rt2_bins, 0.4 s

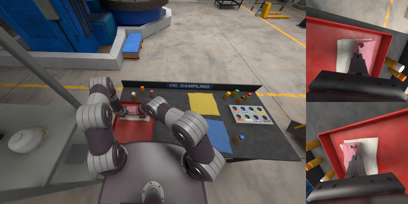R 451 105 61, 39 0 -92, -92 1 -39, 3. L 453 282 59, 38 9 -92, 92 -5 38, 3. Base. Camera 15 5 879, 57 3 -82, 5 -100 0

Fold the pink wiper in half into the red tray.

0 110 128 115 128 122 128 255 110 128 115 132 123 127 255 128 128 128
